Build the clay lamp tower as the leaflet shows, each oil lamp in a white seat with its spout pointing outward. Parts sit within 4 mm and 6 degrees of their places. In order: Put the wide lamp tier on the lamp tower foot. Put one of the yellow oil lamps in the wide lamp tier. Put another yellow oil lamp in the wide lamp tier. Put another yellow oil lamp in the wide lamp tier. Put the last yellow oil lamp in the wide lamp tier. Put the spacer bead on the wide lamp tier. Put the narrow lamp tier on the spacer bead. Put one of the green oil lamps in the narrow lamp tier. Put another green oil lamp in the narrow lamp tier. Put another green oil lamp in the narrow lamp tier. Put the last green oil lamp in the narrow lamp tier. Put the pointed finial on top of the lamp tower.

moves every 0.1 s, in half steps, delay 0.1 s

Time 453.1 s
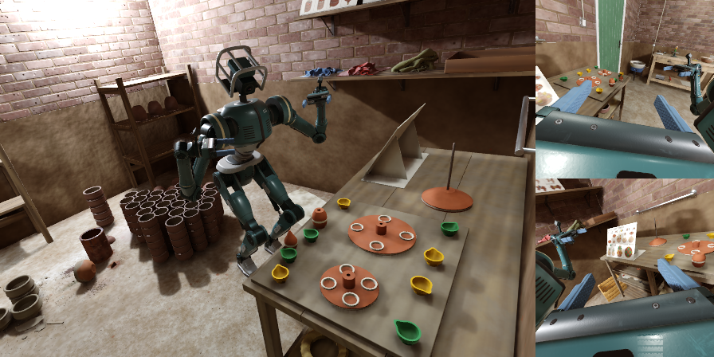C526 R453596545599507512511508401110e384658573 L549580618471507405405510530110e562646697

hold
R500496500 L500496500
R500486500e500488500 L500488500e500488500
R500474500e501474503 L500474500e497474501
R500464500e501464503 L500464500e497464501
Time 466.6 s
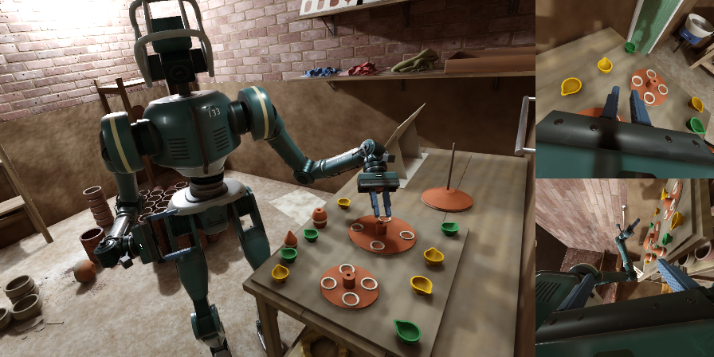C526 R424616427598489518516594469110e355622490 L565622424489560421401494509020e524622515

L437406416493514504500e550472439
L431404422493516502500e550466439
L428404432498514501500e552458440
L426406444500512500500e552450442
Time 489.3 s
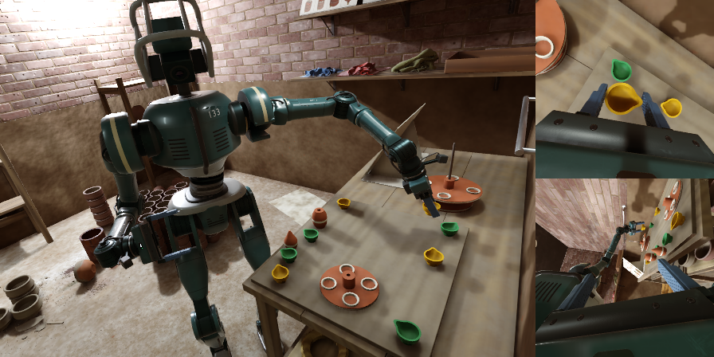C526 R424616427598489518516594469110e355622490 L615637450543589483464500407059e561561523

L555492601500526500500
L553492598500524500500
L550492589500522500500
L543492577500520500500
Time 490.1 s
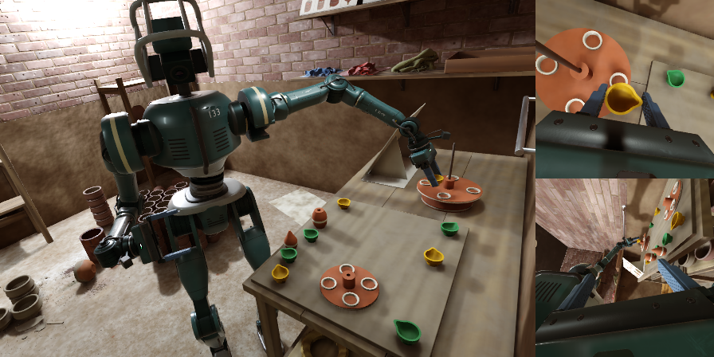C526 R424616427598489518516594469110e355622490 L635633486537588471438500422059e557549535

hold
hold
hold
L501504498
hold
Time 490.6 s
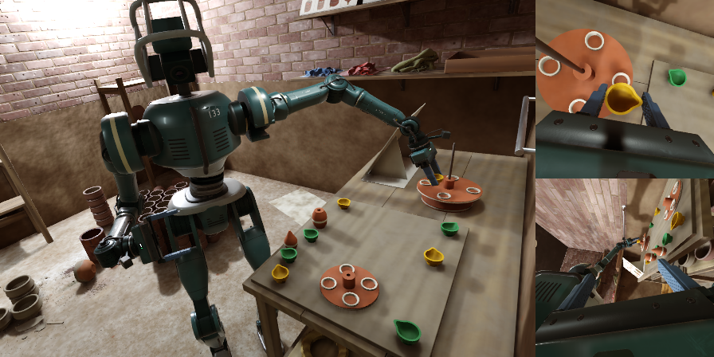C526 R424616427598489518516594469110e355622490 L635633487537588471438501422059e557549535

L500502500
hold
hold
L502500499
L516504488499502502500
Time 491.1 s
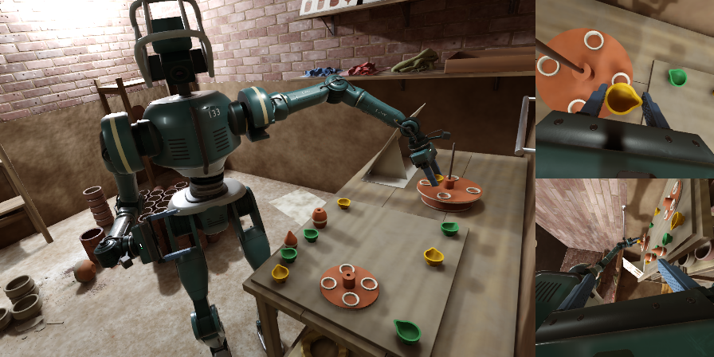C526 R424616427598489518516594469110e355622490 L635634487537588471438500422059e557550535

L531510478
L531524478
L523532484500500500500
L513528491
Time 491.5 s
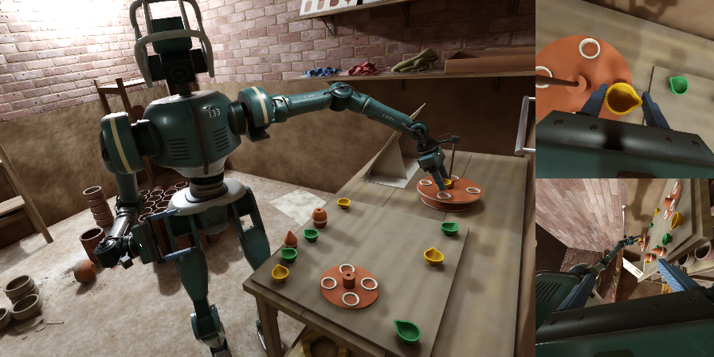C526 R424616427598490518516594469110e355622490 L641638482535589470437499423059e560556529

L504522499
L500516500
L500514500
L500514500
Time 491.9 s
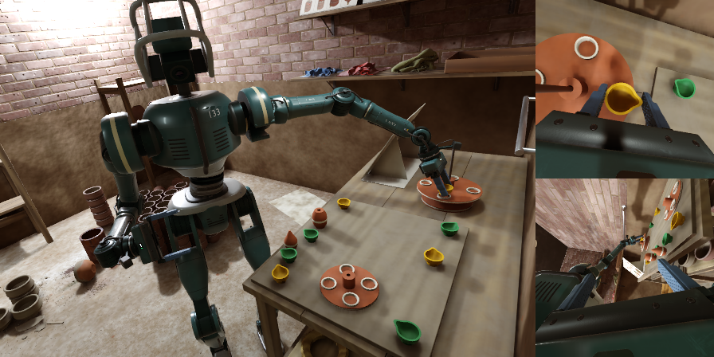C526 R424616427598489518516594469110e355622490 L642642482536589470437500423059e561560526

L500512500
hold
hold
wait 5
L499500502500500500515
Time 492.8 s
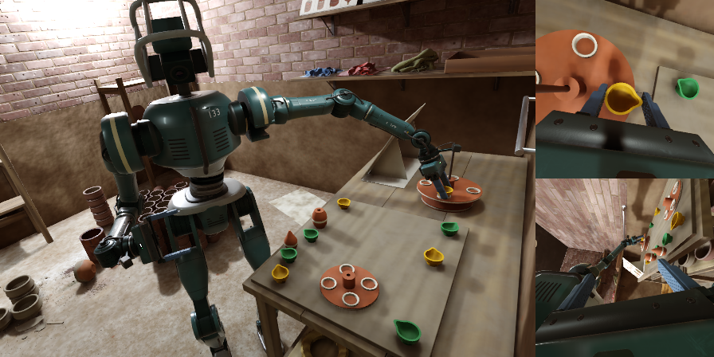C526 R424616427598489518516594469110e355622490 L642644482536589470437500423059e561561525

hold
hold
hold
hold
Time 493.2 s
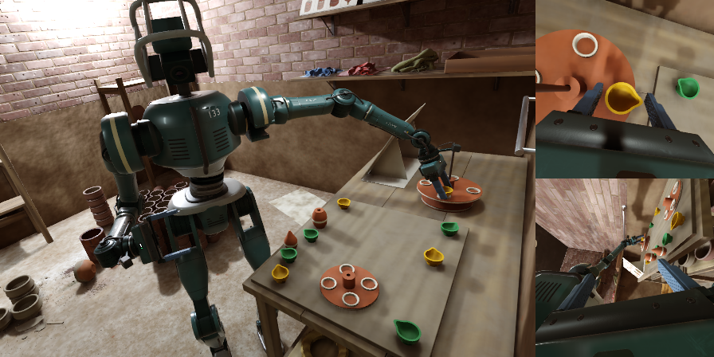C526 R424616427598489518516594469110e355622490 L642644482536589470437500423074e561561525

hold
L500486500
L497464503
L484452514
L460456530
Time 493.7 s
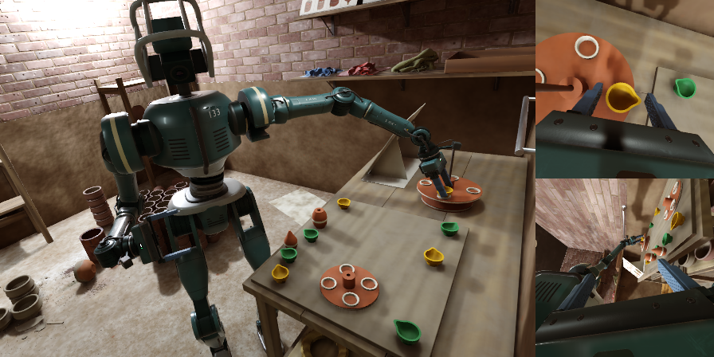C526 R424616427598489518516594469110e355622490 L642641482536589471437500423074e560559527

L435466532500502500494e469438564
L409478514
L392488486501502502500
L386496462503504503500
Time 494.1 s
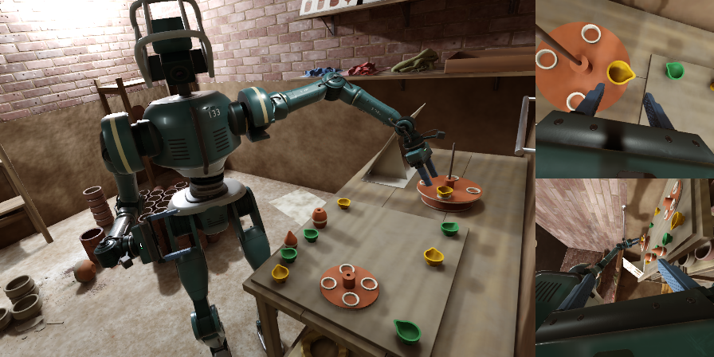C526 R424616427598489518516594469110e355622490 L628633487536588470436500423068e554545539

L389500446501506502500e488464505
L390504442501504502500e493478502
L390504440501504502500e498492501
L390504440501504502500
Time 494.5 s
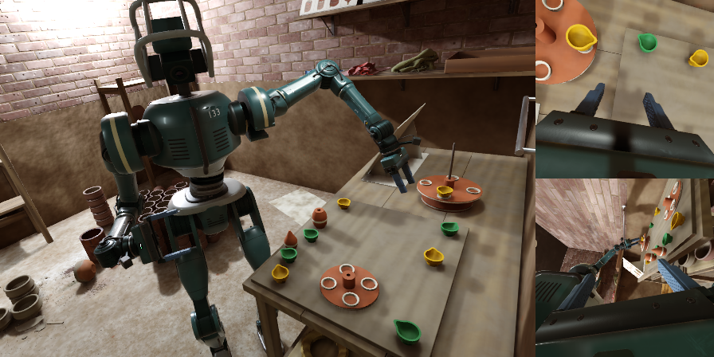C526 R424616427598489518516594469110e355622490 L603632477534589470434500425068e551536542

L392504440501504502500
L394504441501504502500
L395504439501504502500
L393506437501504502500
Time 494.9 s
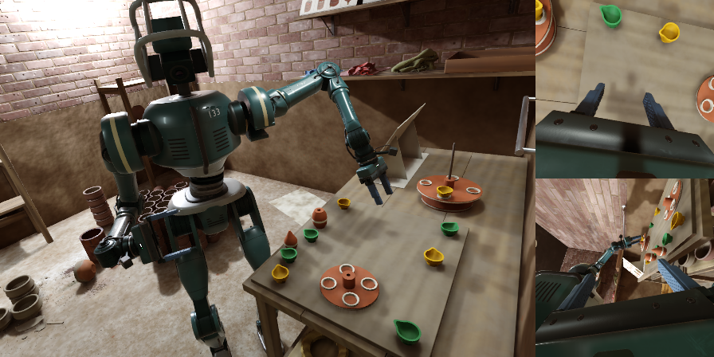C526 R424616427598489518516594469110e355622490 L579633464531590470431500427068e552539540

L393506437501504502500
L395506439501504502500
L395506439501504502500
L395508439501504502500
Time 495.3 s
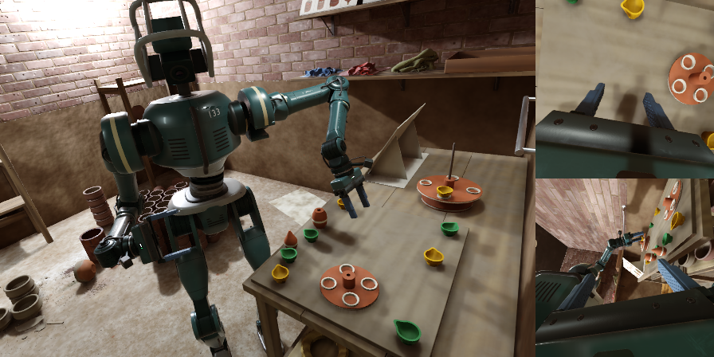C526 R424616427598489518516594469110e355622490 L555634450529591471429500429068e559552531

L395508437501504502500
L395510437502504501500e502600390
L393510437502504501500
L393512439501504502500
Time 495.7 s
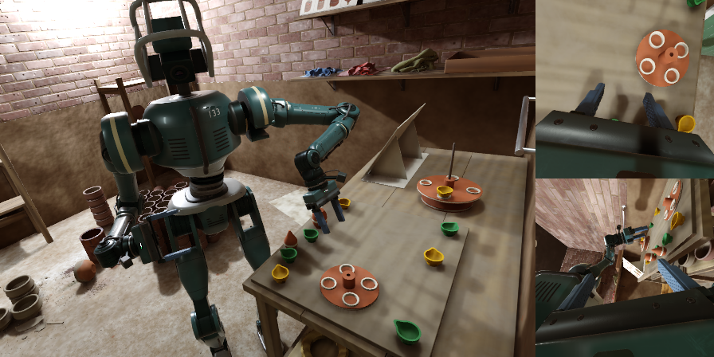C526 R424616427598490518516594469110e355622490 L531636436527592471427500432068e562574511

L395518439501504502500
L395520437501504502500
L400524441501504502500e441556394
L409530447501504502500e446532406
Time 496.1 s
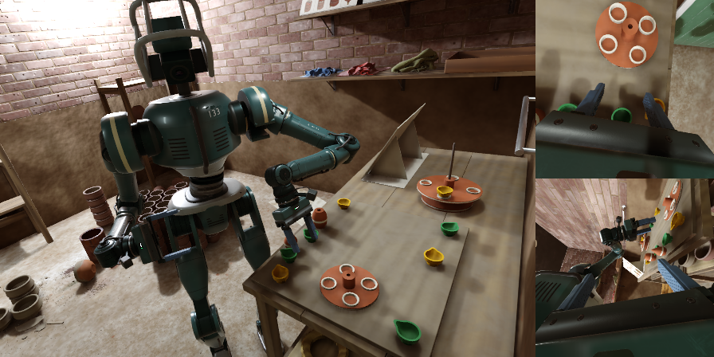C526 R424616427598490518516594469110e355622490 L507639422525592471425500434068e552593484

L430534461e457514430
L459534476e473510463
L480526488
L492512498500502500500
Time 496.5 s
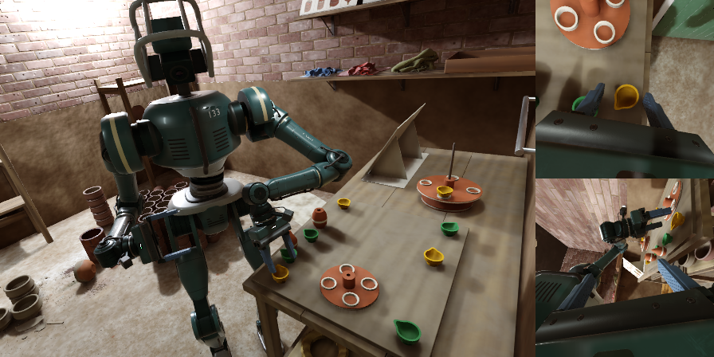C526 R424616427598489518516594469110e355622490 L492646413524593471424500435068e543598469

L500502500
hold
hold
L498514499
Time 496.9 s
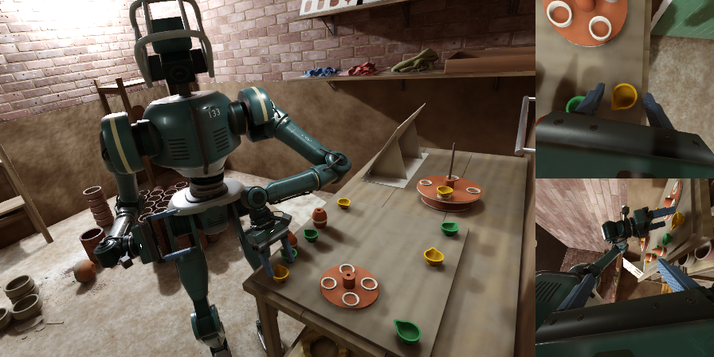C526 R424616427598489518516594469110e355622490 L491648413524593471423500436068e542599468

L496528499499502502500
L498530499
L500524500
L500518500
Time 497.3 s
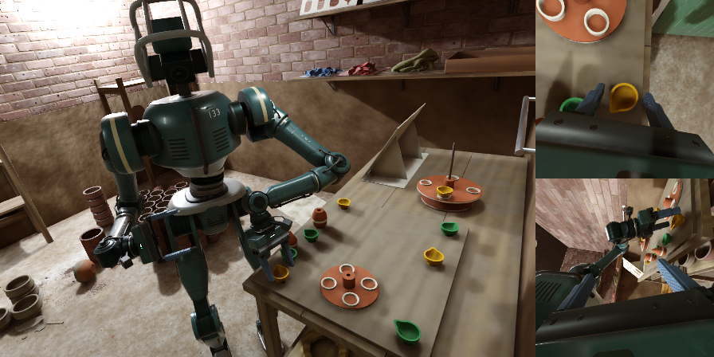C526 R424616427598489518516594469110e355622490 L491653413523593471423499437068e541600469

L500516500
hold
hold
L500500500500500500474
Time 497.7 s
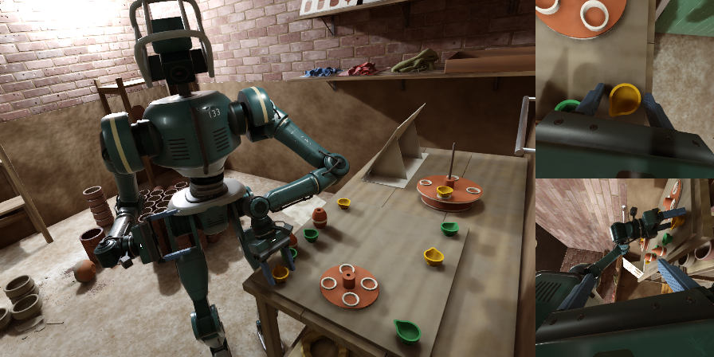C526 R424616427598489518516594469110e355622490 L491656413523593471423499437068e541601470

hold
hold
hold
hold
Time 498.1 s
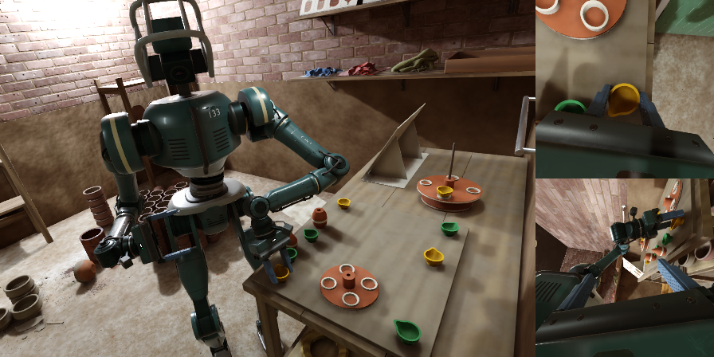C526 R424616427598489518516594469110e355622490 L491656413523593471423499437048e541601470

hold
L500498500500500500494
L500482500
L500466500
L499454502
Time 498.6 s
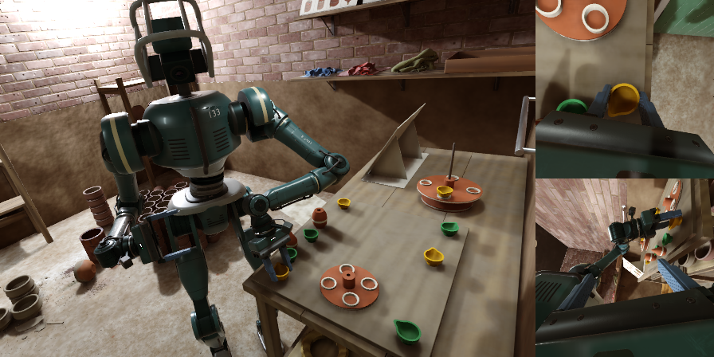C526 R424616427598489518516594469110e355622490 L491653413523593471423499437047e541601470

L499448502e509472482
L500456500e510466478
L500470500e509474484
L500486500
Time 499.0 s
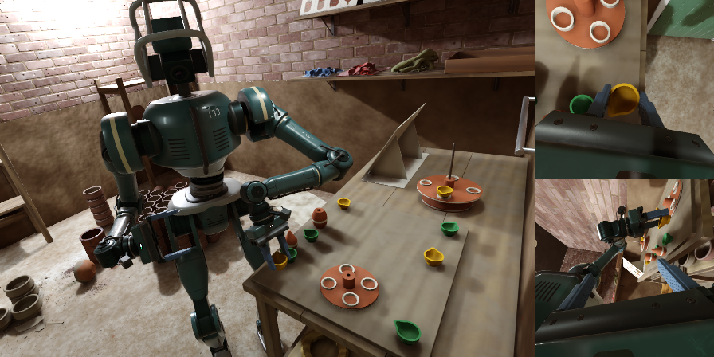C526 R424616427598489518516594469110e355622490 L491643413523593471423499437047e543595467

L500494500
hold
hold
L521498514500498500500
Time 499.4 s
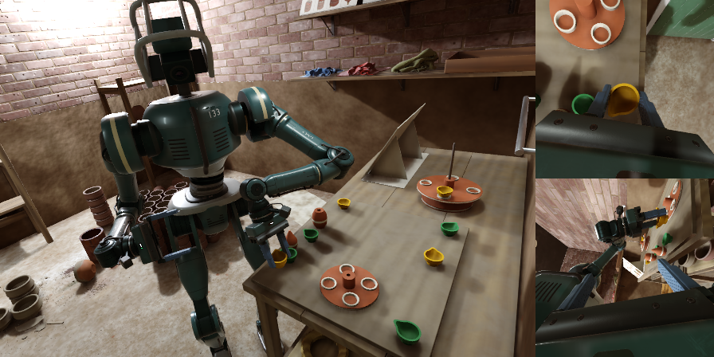C526 R424616427598489518516594469110e355622490 L491642413523593471423499436047e544594466

L545498531500494500500
L569498549500490500500
L585496559500488500500
L596494566500486500500
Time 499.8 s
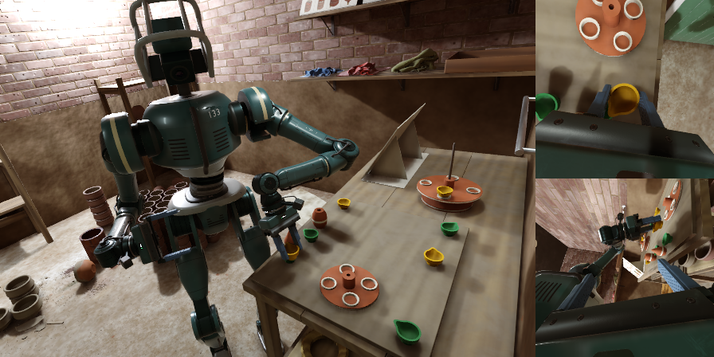C526 R424616427598489518516594469110e355622490 L502641421524593472426499432047e550591475

L601494570501486498500e550440612
L601494570501486498500e538430615
L601494570500484500500e525426617
L601494570502484501500
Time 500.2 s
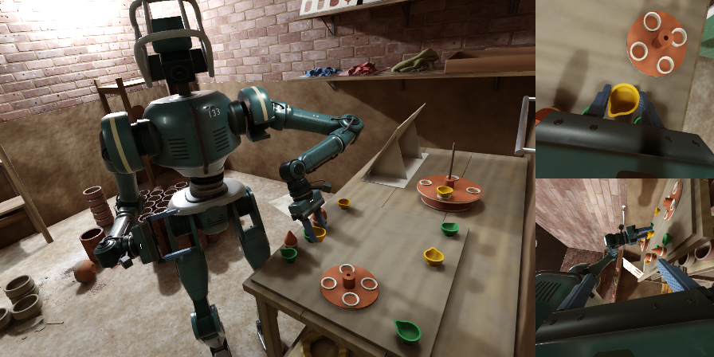C526 R424616427598489518516594469110e355622490 L525640436528593475434499425047e561579500

L603494571502486501500
L602494572500486500500
L601492570501486498500
L601492570501486498500
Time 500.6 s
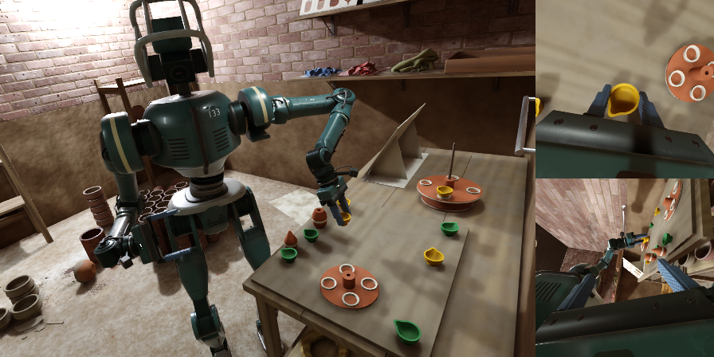C526 R424616427598489518516594469110e355622490 L548639452530593479444499417047e561561524

L601494570500484500500
L602494572500484500500
L601494570500486500500e469456543
L601494570500486500500e473466536
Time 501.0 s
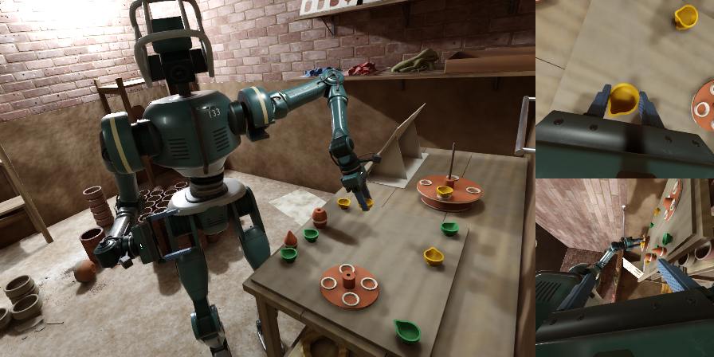C526 R424616427598489518516594469110e355622490 L570637468533593483454500411047e554545539

L601492570500486500500
L600494572500486500500
L600494572500484500500
L601494570500484500500
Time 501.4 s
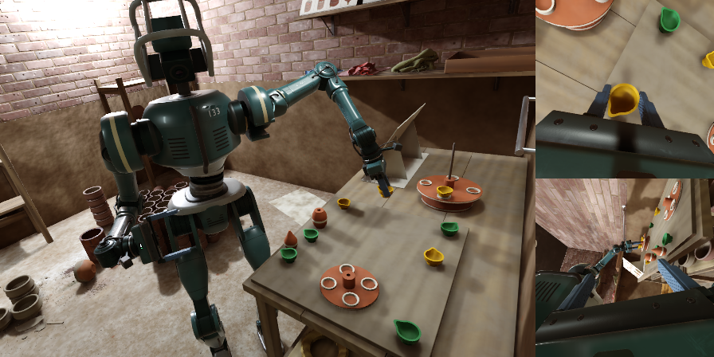C526 R424616427598489518516594469110e355622490 L593636484534593486464499407047e550538545

L601494570500486500500
L601494570500486500500
L599494569500486500500e507522496
L592494565500486500500e510530494
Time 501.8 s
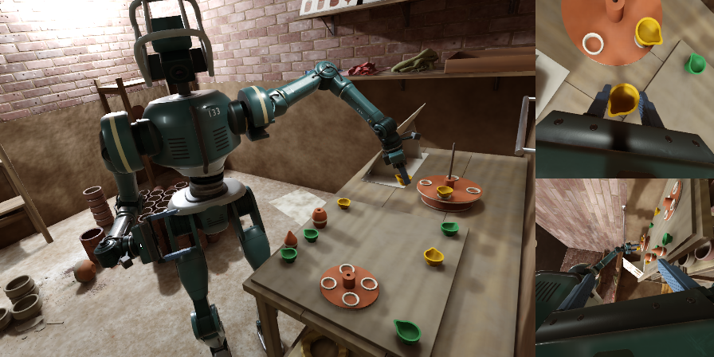C526 R424616427598489518516594469110e355622490 L616635500535593490475499403047e550538544

L582494556501488498500
L561496542501492498500
L540498528500494500500
L519498514
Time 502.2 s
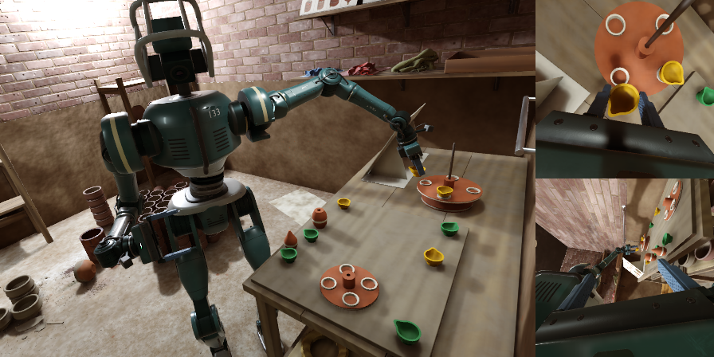C526 R424616427598489518516594469110e355622490 L632634511536593493482499402047e552544542

hold
hold
hold
L519506499
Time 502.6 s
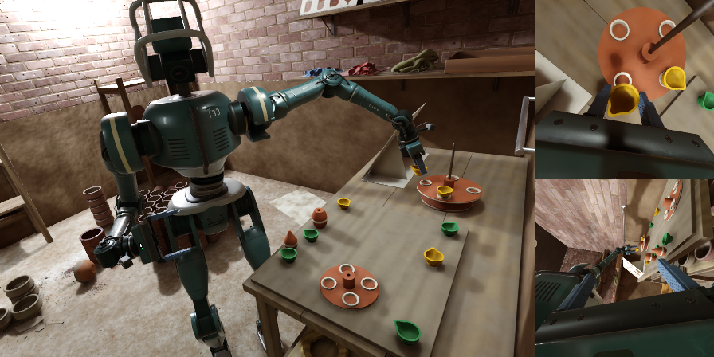C526 R424616427598489518516594469110e355622490 L633633512536593493483499401047e553545541

L536514498
L533526495
L519534497
L509530498
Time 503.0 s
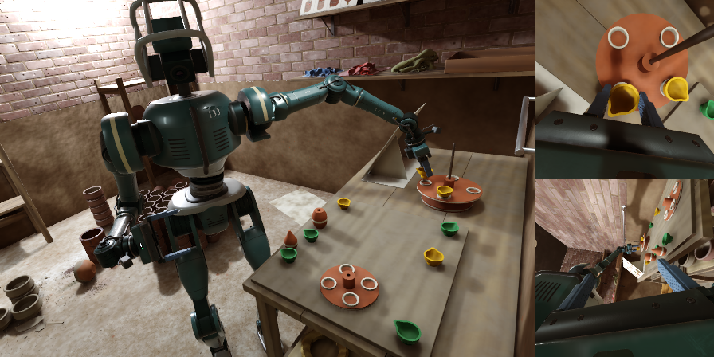C526 R424616427598490518516594469110e355622490 L639638511536593493483499401047e556550537

L502520499
L499514502
L500514500
L500512500
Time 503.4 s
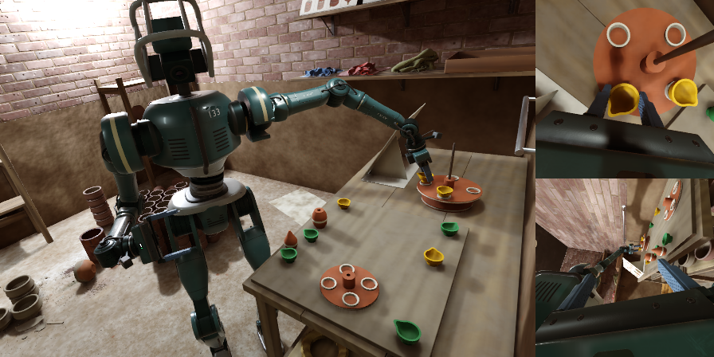C526 R424616427598489518516594469110e355622490 L640642512536593493483499401047e557553534

L500510500
L500506500
hold
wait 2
L500502500498500499516
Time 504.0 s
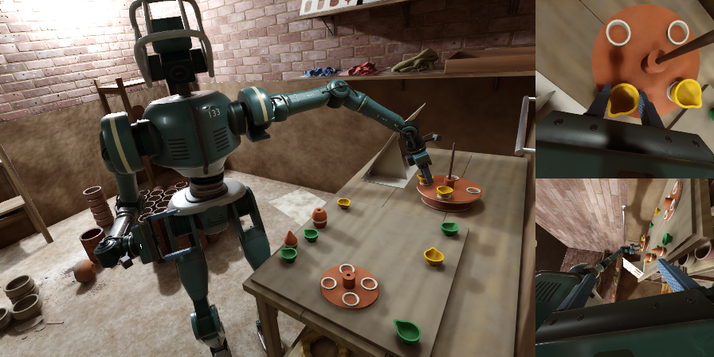C526 R424616427598489518516594469110e355622490 L640644511537593493483499401047e558554533

hold
hold
hold
L500496500
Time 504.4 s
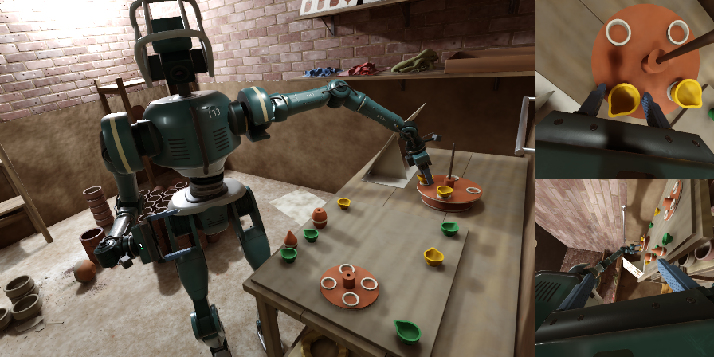C526 R424616427598489518516594469110e355622490 L640644511537593493483499401063e558554533

L500476500
L498456499500502500500
L484452489500506500500
L470460475500510500500
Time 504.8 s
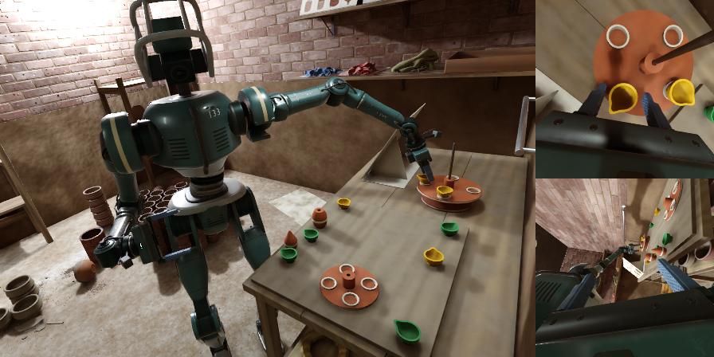C526 R424616427598489518516594469110e355622490 L640639511537593492483499402063e557551535

L455476462502514501500
L443492451502518501505e486480521
L427504436500524500500e486484521
L415510426500528500500
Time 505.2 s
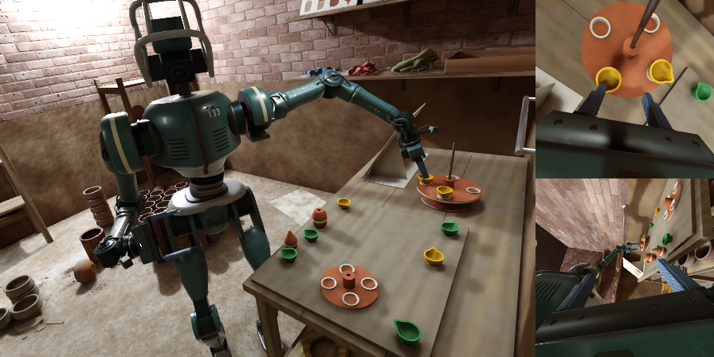C526 R424616427598489518516594469110e355622490 L630634503536593489472500404068e553545541

L413514417500530500500
L415518410500532500500
L428520401500534500500
L443520393499534502500
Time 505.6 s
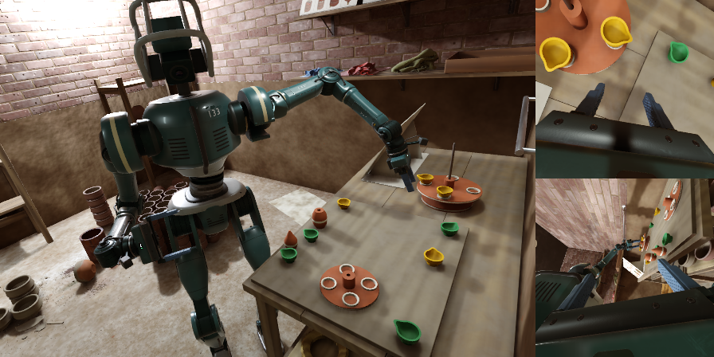C526 R424616427598489518516594469110e355622490 L611637485533593481451500413068e552543542

L458520384499534502500
L467518381500534500500
L478518379500534500500
L487518378498534499500
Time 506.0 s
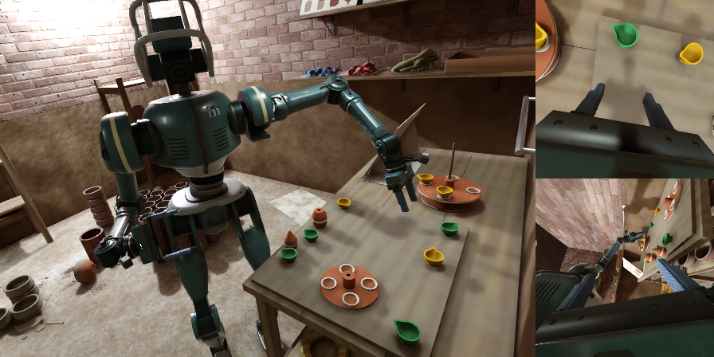C526 R424616427598489518516594469110e355622490 L601641460526593474430499429068e558552533

L491518379498532499500
L496516381500532500500
L500516388500530500500
L503514401498524499500e502542413
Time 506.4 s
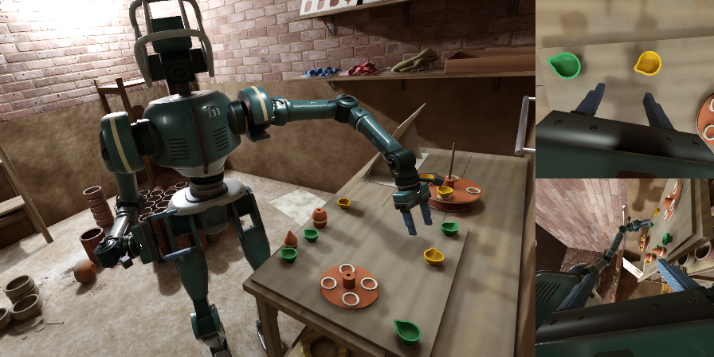C526 R424616427598489518516594469110e355622490 L599645433518593468414499449068e563567515

L504510428499518498500e498526435
L503506453501512498500e497516453
L503502476
hold
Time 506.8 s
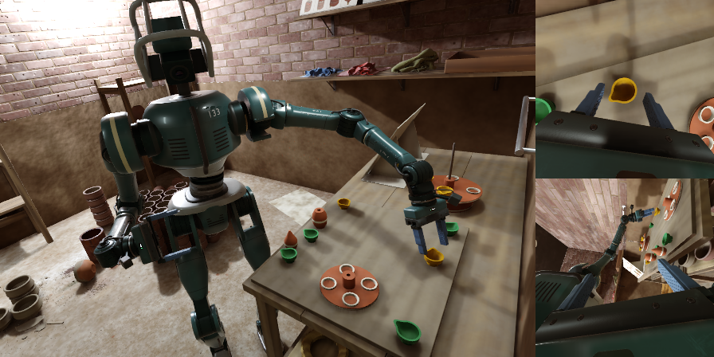C526 R424616427598489518516594469110e355622490 L599648415513593466407499463068e562574499

L501500502498500499500
hold
L500500500500500500500
hold
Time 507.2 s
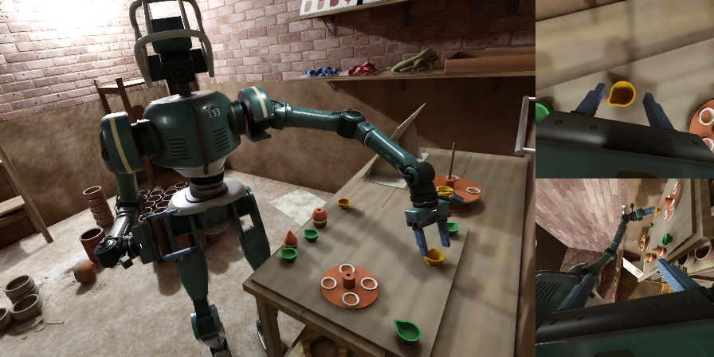C526 R424616427598489518516594469110e355622490 L599648415513593465407499463068e562574499

L500502500
L502516499
L504530499501502498500
L502532499
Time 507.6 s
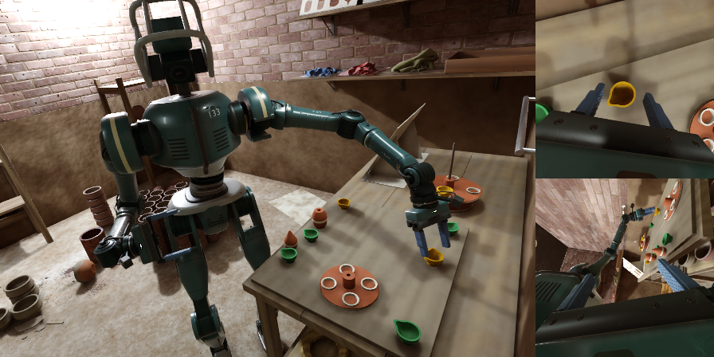C526 R424616427598489518516594469110e355622490 L600650415513593465407499463068e562575498

L500526500
L500520500
L500516500
hold
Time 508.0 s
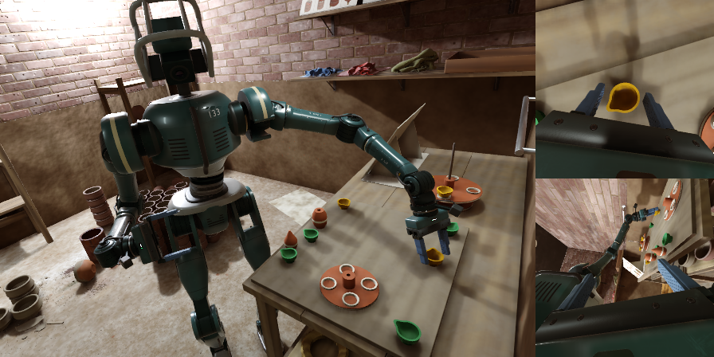C526 R424616427598489518516594469110e355622490 L600655414513593465407500464068e561577496

L500502500
L500500500500498500474
hold
L500500500
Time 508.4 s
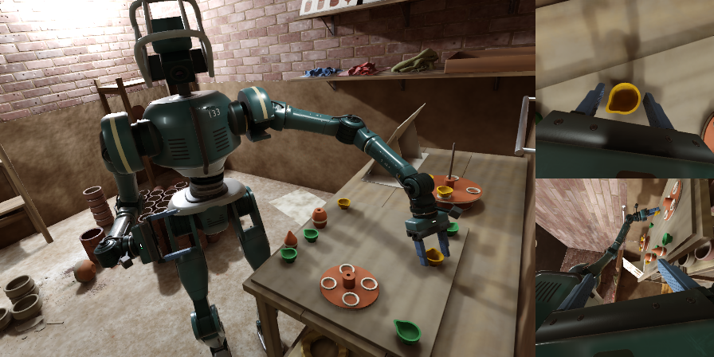C526 R424616427598489518516594469110e355622490 L600657414514593465407500464068e561578496

hold
hold
hold
L500496500
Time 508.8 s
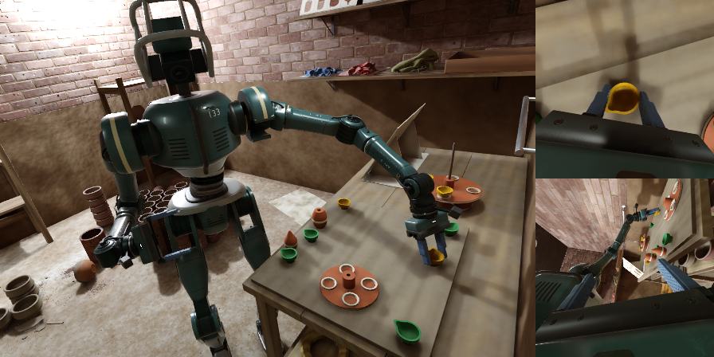C526 R424616427598489518516594469110e355622490 L600657414514593465407500463048e561578496

L500476500500500500492
L500450500
L499424502
L499404502500502500500
